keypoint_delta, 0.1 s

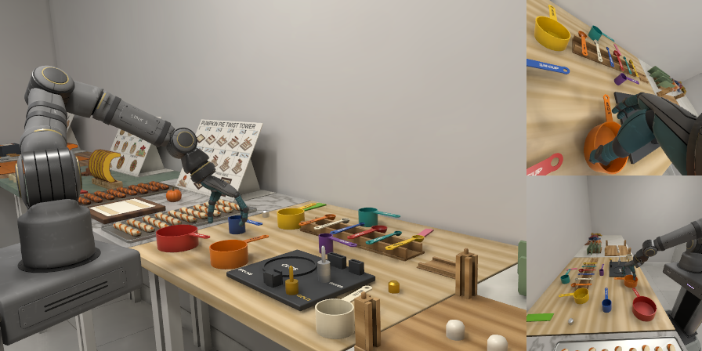R -111 351 1281, -7 100 1, 98 7 -16, 67, tips 13 -1 105, 18 79 105, 3 79 105. Base. Camera 444, -1 19 98, 100 6 0

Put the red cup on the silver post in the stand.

R471503528510503460499499529t500500499i500499500m500499500 B500500500
